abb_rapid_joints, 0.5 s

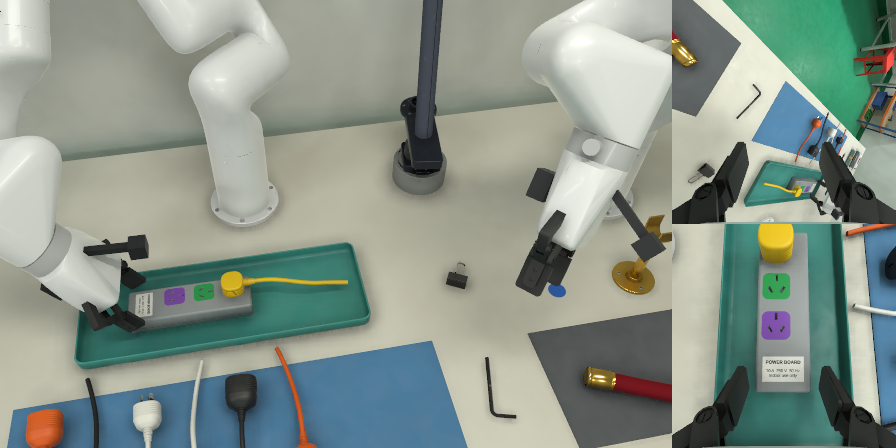R joints 53 -40 -99 144 -23 58 -121, 315 -481 50, -8 50 -86, 99 16 0, 74. L joints -60 30 118 133 117 -42 -37, 415 87 227, 47 -33 -82, 59 -57 57, 74. Camera 889 -179 848, -67 2 -74, 2 100 0
T_ROB_R: MoveAbsJ [52.9,-39.8,-98.8,143.7,-23.2,57.9,-121.2], vmax, fine, tool0;
T_ROB_R: g_MoveTo 73.5;
T_ROB_L: MoveAbsJ [-59.6,30.3,118.3,133.1,117.3,-42.4,-36.8], vmax, fine, tool0;
T_ROB_L: g_MoveTo 74.3;

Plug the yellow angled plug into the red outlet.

T_ROB_R: MoveAbsJ [49.0,-38.9,-83.9,137.1,-15.2,69.0,-117.2], vmax, fine, tool0;
